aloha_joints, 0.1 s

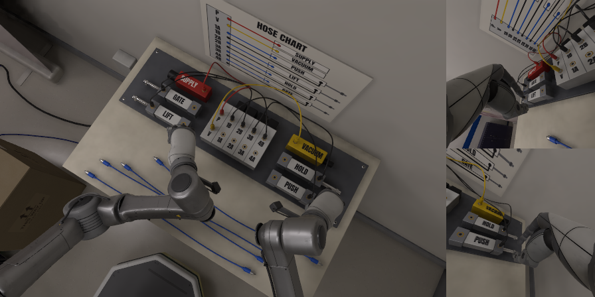R joints 41 35 -27 103 19 -100 51, 712 -290 151, -1 -8 -100, 95 -30 2, 9, tips 16 32 134, 17 69 135, 7 47 80, -11 43 72. L joints 45 8 -40 90 -25 -116 47, 675 135 151, 5 48 -87, -89 -38 -26, 10, tips 16 -32 134, 16 -69 135, 7 -47 80, -11 -43 71. Torso joints 790. Base. Camera 529 -104 1087, 20 12 -97, 51 -86 0
[0.788, 0.136, -0.691, 1.578, -0.437, -2.021, 0.828, 0.09, 0.016, -0.032, 0.134, 0.016, -0.069, 0.135, 0.007, -0.047, 0.080, -0.011, -0.043, 0.071, 0.723, 0.604, -0.469, 1.795, 0.324, -1.751, 0.890, 0.09, 0.016, 0.032, 0.134, 0.017, 0.069, 0.135, 0.007, 0.047, 0.080, -0.011, 0.043, 0.072, 0.790, 0.000, 0.000, 0.000]

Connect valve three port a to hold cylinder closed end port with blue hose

[0.733, 0.179, -0.739, 1.664, -0.431, -2.002, 0.730, 0.09, 0.015, -0.032, 0.134, 0.016, -0.069, 0.135, 0.007, -0.047, 0.080, -0.011, -0.043, 0.071, 0.675, 0.663, -0.531, 1.874, 0.287, -1.778, 0.815, 0.09, 0.016, 0.032, 0.134, 0.017, 0.070, 0.135, 0.007, 0.047, 0.080, -0.011, 0.044, 0.072, 0.789, 0.000, 0.000, 0.000]
